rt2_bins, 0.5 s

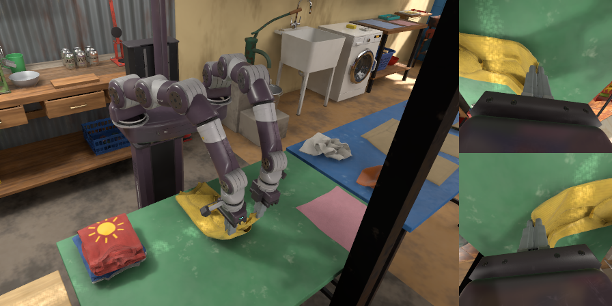R 533 -64 912, -8 9 -99, -100 0 8, 4. L 525 64 913, -7 -9 -99, 100 0 -7, 4. Base. Camera 1123 -555 1709, -66 52 -55, 59 81 6

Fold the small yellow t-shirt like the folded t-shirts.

0 74 126 162 140 136 126 255 73 126 161 116 136 129 255 128 128 128
